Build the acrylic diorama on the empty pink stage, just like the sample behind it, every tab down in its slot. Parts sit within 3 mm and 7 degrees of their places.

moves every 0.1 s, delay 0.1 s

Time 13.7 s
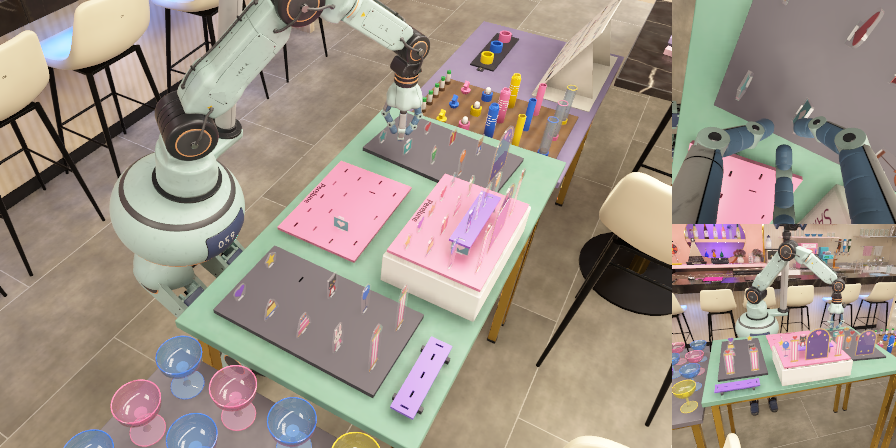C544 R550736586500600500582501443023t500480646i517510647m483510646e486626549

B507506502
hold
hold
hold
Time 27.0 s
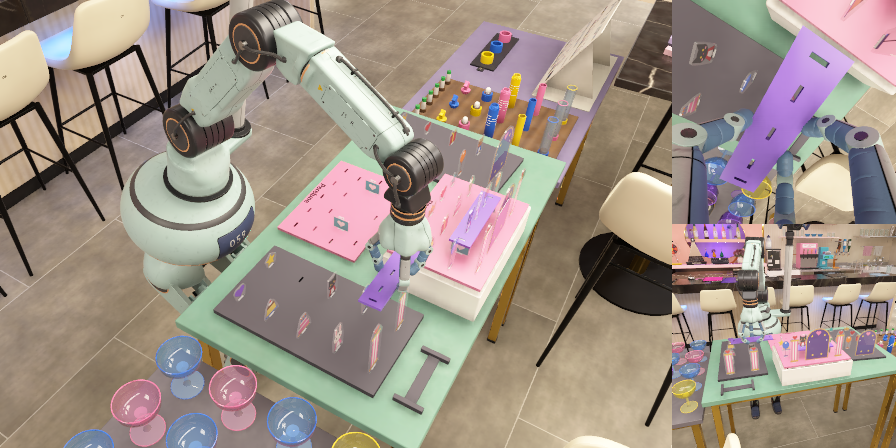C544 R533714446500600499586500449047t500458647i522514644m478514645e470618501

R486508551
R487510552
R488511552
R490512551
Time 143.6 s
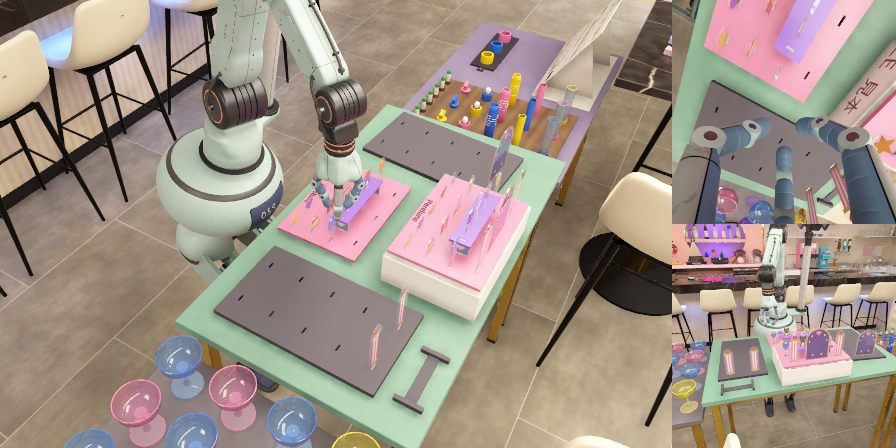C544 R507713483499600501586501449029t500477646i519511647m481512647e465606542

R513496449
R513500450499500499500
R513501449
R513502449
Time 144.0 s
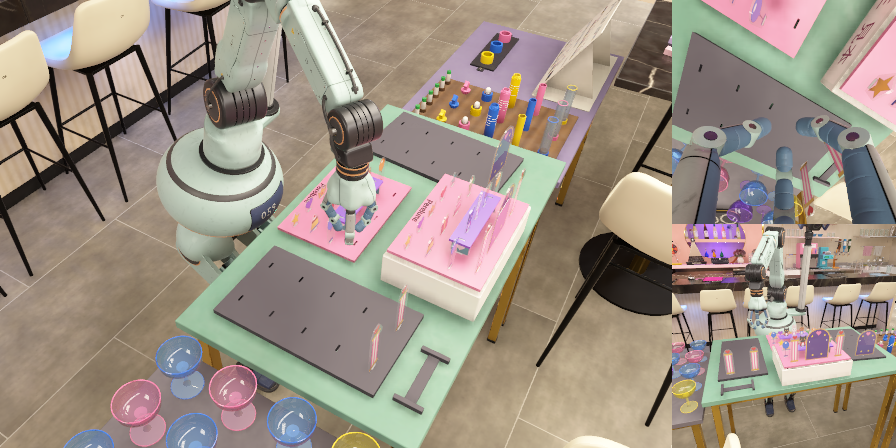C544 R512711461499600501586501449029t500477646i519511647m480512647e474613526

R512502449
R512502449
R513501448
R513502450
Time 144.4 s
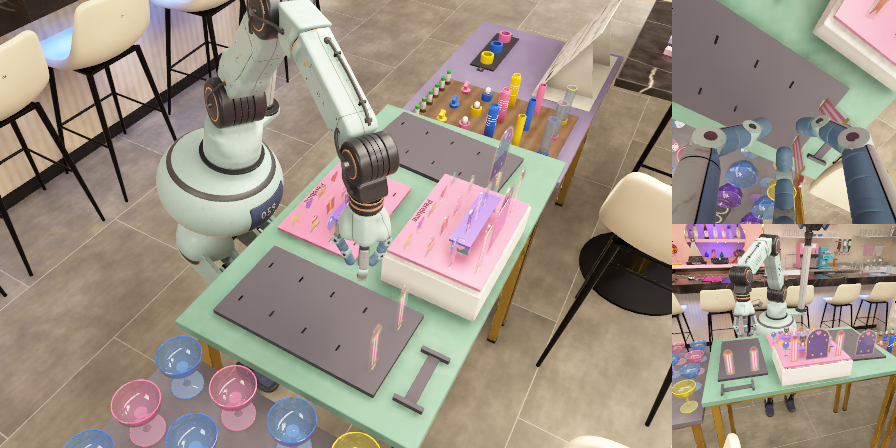C544 R519712435499600501586501449029t500477646i519511647m480512647e480625509

R512503452
R510503458
R508504467498501499500
R506504478
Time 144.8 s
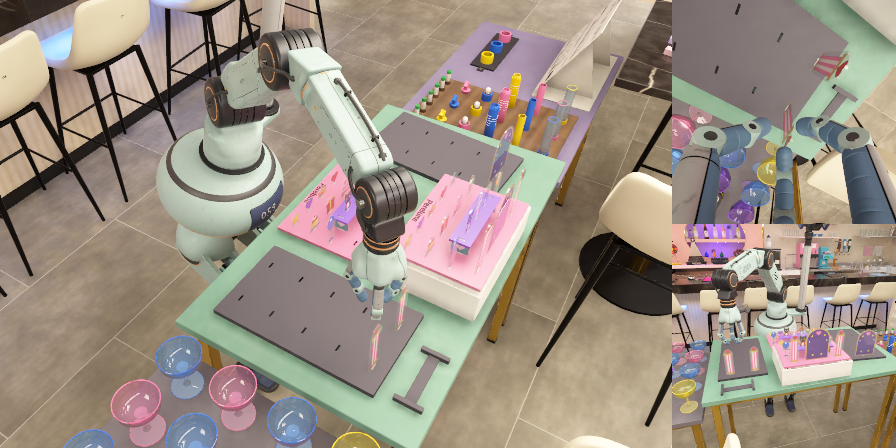C544 R524714417500600501586501449029t500477646i519511647m480512647e484641494

R504503487
R502502494
R500501498500500500500
hold
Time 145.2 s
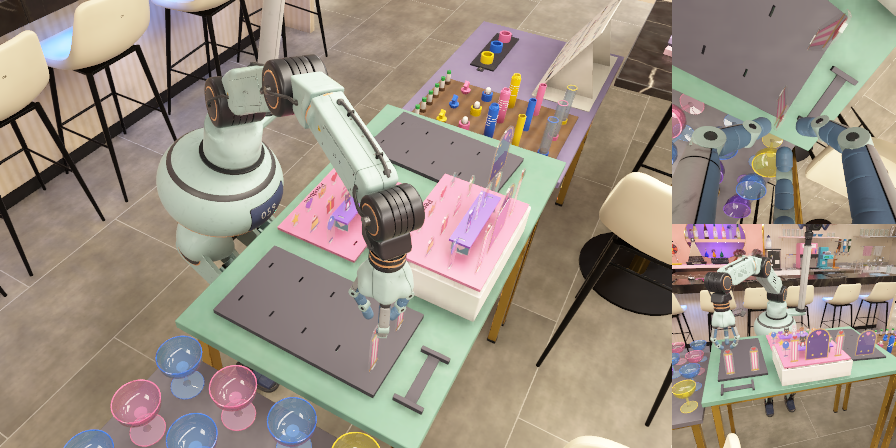C544 R525715414500600500586500449029t500477646i519511647m480512647e485645491

R500500500
R500502500t500505500i496498500m504497500
R501512500
R501523500t500505500i496497500m505497500
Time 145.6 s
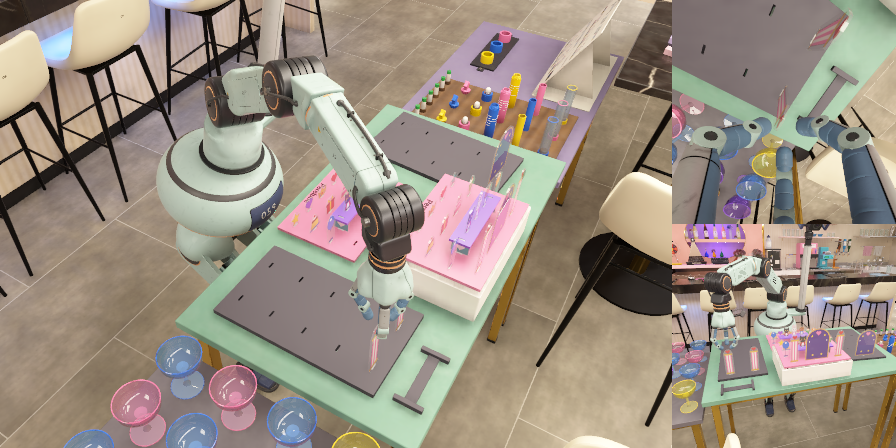C544 R525715414500600500586500449025t500479646i518510647m482511647e485645491

R500524500t500505500i496497500m505497500
R500519500t500504500i496497500m505497500
R499510501t500505500i495498500m505497500
Rt500505500i495498500m505497500
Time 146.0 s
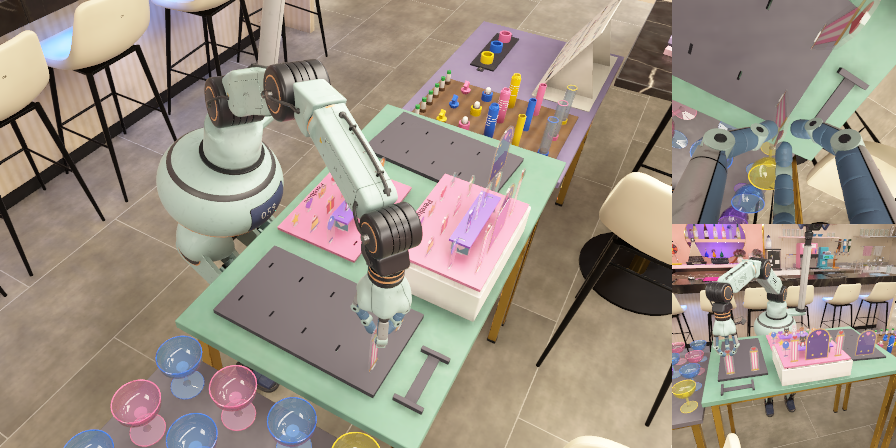C544 R525725414500600500586500449013t500485646i513507647m487507647e486647491

R499500501t500505500i495497500m505497500
Rt500501500i495497500m506497499
Rt500499500i495497500m501499499
Rt500502499i498498499m503498499
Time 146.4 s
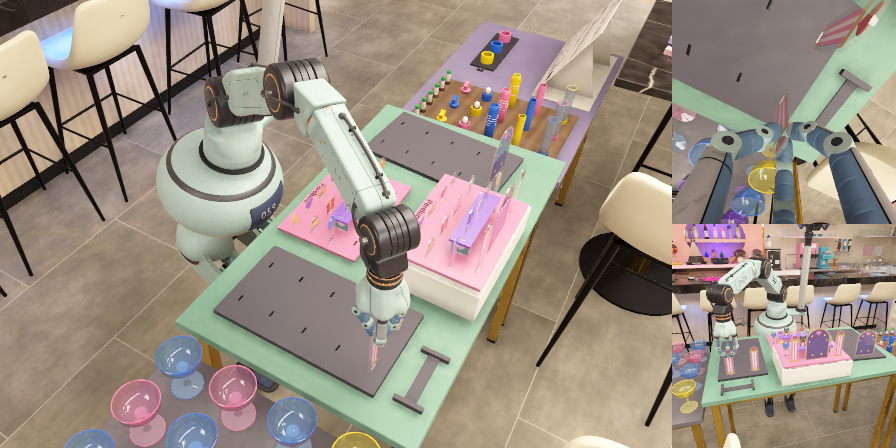C544 R524725414500600500586500449005t500488647i509505648m492505648e486646491

Rt500515493i486491490m515491490
Rt500525485i473484476m529483476
Rt500531478i466480464m535479464
Ri467480466m533479466
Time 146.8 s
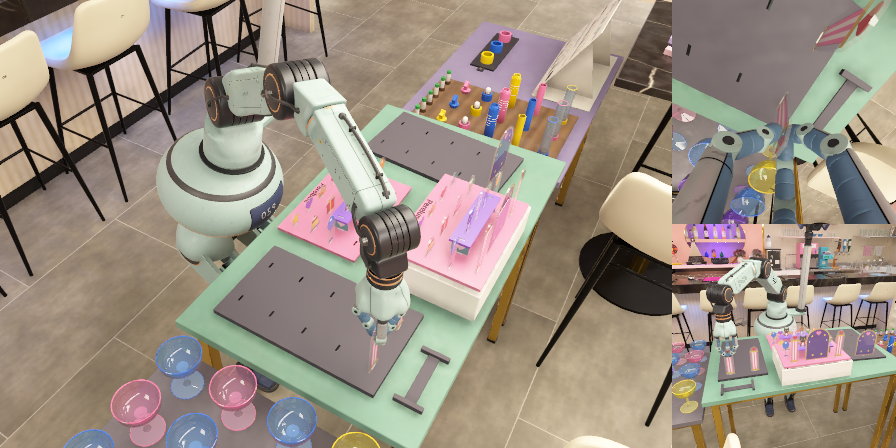C544 R524725414500600500586500449000t500491646i505504646m495504646e486646491

hold
hold
R500495500t500528480
R500489500
R499483504
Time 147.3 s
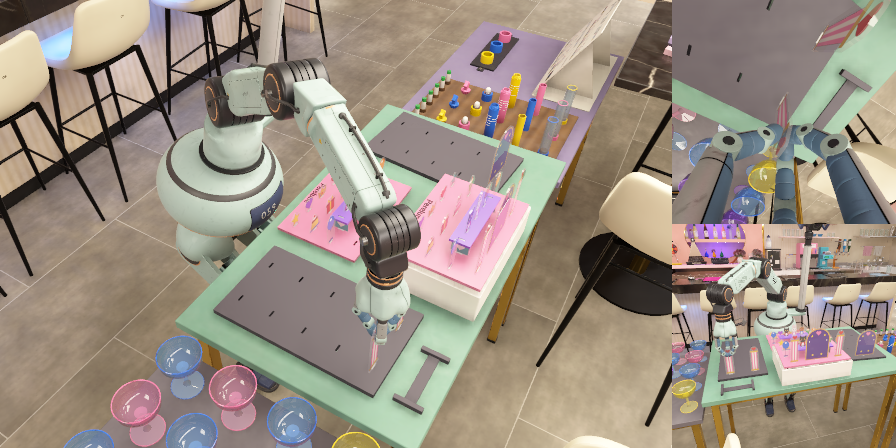C544 R524724414500600500586500449000t500491646i505504646m495504646e486646491

R499481511
R498484524
R498489537
R497494547
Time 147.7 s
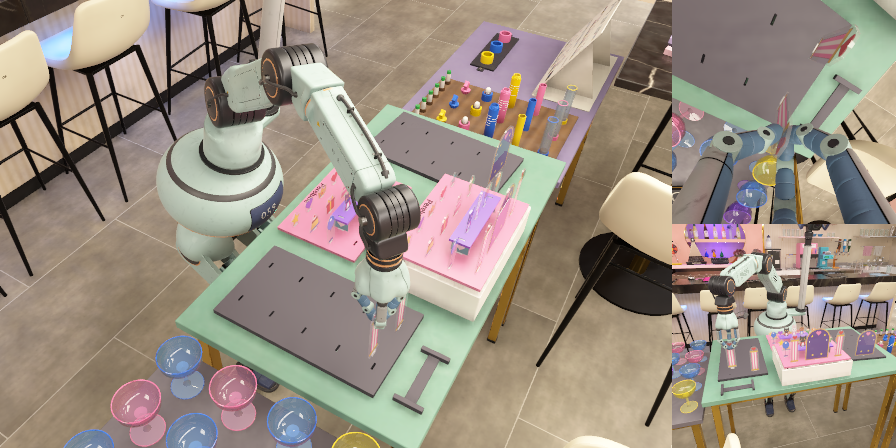C544 R524717421500600500586500448000t500491646i505504646m495504646e484635500

R496497551
R496499551501499501500
R497501551
R497502552
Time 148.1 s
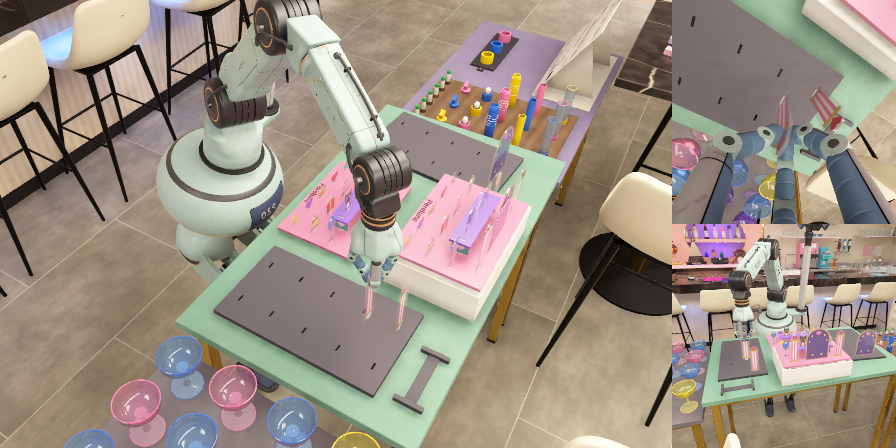C544 R522716444499600500586500449000t500491646i505504646m495504646e480620516

R496502551
R496502551
R496502551
R497502551
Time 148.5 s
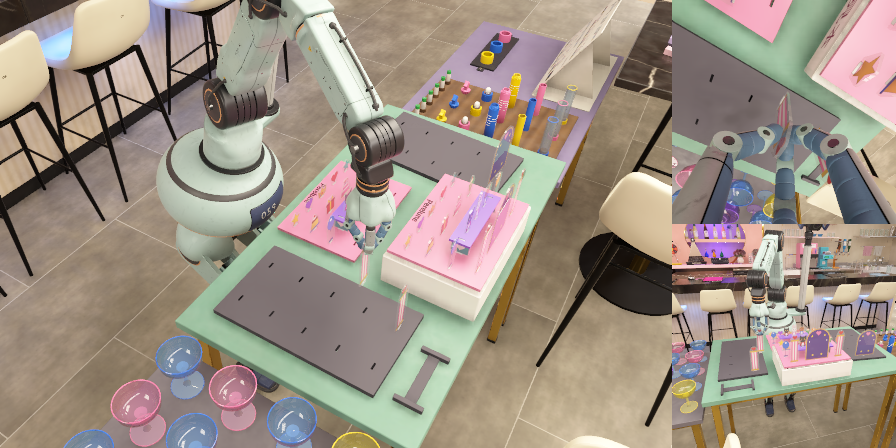C544 R519717469499600500586501449000t500491646i505504646m495504646e474611531

R497503550
R497504547
R497504543
R497504534
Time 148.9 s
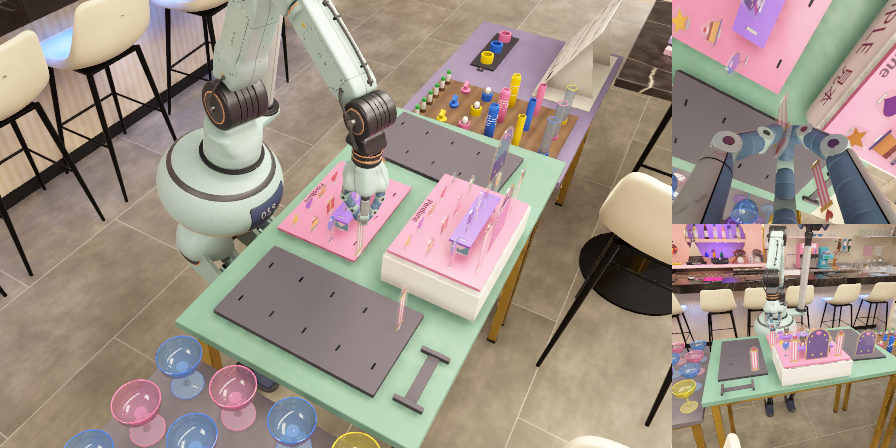C544 R518718487499600500586501449000t500491646i505504646m495504646e468606542

R498505524
R499507512
R500508504
R501506500
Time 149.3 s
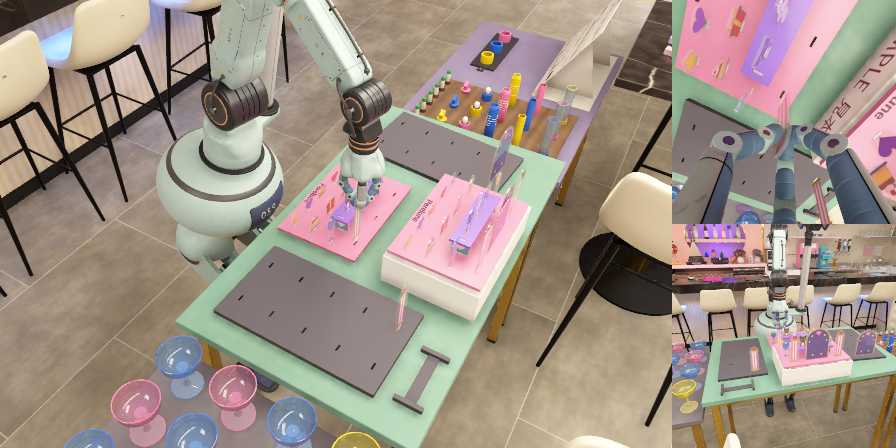C544 R517720496499600500586501449000t500491646i505504646m495504646e467606544

hold
R500500500
hold
hold
R499502501
